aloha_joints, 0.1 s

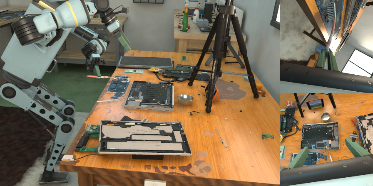R joints 76 106 -20 119 -85 74 -151, 445 -499 286, 57 -6 -82, -11 -99 0, 110. L joints 93 2 -93 114 21 -50 147, 320 -240 48, 20 -85 -49, 28 -43 86, 9. Torso joints 306. Base. Camera 268 -1746 597, 17 90 -40, 98 -18 3
[1.628, 0.029, -1.631, 1.997, 0.362, -0.881, 2.565, 0.08, 1.330, 1.847, -0.344, 2.070, -1.476, 1.298, -2.629, 1.00, 0.306, 0.000, 0.000, 0.000]

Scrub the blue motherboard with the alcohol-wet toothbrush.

[1.621, 0.028, -1.632, 2.010, 0.354, -0.894, 2.569, 0.00, 1.336, 1.852, -0.350, 2.069, -1.472, 1.295, -2.632, 1.00, 0.305, 0.000, 0.000, 0.000]
